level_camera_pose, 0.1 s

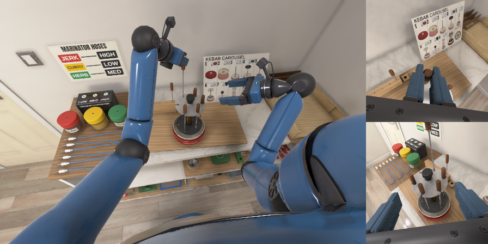R 171 431 455, -78 49 39, 45 0 89, 94. L 0 372 568, 45 66 61, 80 0 -59, 15. Base. Camera 1709, 0 81 59, 100 0 0
R543608364422549539545500589094 L500593392545566561580500441015 B500500500

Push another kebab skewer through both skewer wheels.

L500601392545566561580500441007
